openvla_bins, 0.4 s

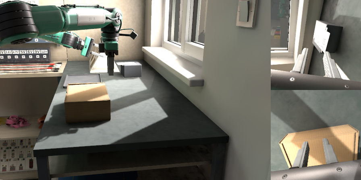R -98 -74 1064, -2 96 29, 20 29 -94, 30. L -193 -226 1592, 91 28 31, -35 92 19, 34. Base. Camera 394, 1 -96 -29

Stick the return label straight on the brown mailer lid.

128 128 128 128 128 128 71 128 125 139 129 129 121 79 128 128 128
